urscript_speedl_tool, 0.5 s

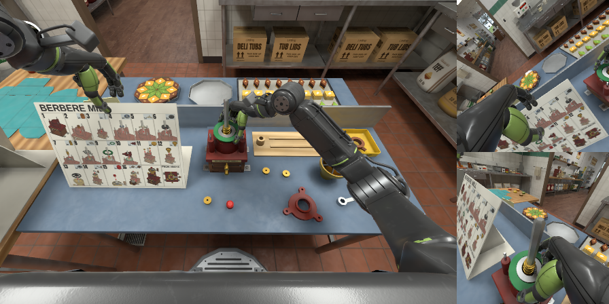R 0 448 410, -42 88 -20, -50 -4 87, 59, tips 14 -3 124, 15 98 125, 6 45 62, -10 43 56, -22 42 51. L -273 276 347, 0 100 0, 0 0 -100, 42, tips 15 -18 125, 24 -75 126, 6 -75 125, -9 -40 66, -21 -39 60. Base. Head 0 54. Camera 618, 0 81 58, 100 0 0

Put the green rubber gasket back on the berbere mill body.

speedl(in_tool([-0.004, 0.000, 0.008, 0.00, 0.00, 0.00]), a=5) # right
rq_move(136) # right
set_thumb([0.001, -0.019, -0.001]) # right
set_index([-0.001, 0.019, -0.001]) # right
set_middle([0.000, 0.000, 0.000]) # right
set_ring([0.000, 0.000, 0.000]) # right
set_little([0.000, 0.000, 0.000]) # right
speedl(in_tool([0.000, 0.000, 0.000, 0.00, 0.00, 0.00]), a=5) # left
rq_move(142) # left
set_thumb([0.000, 0.000, 0.000]) # left
set_index([0.000, 0.000, 0.000]) # left
set_middle([0.000, 0.000, 0.000]) # left
set_ring([0.000, 0.000, 0.000]) # left
set_little([0.000, 0.000, 0.000]) # left
set_base([0.000, 0.000, 0.000])
set_head([0.00, 0.00])
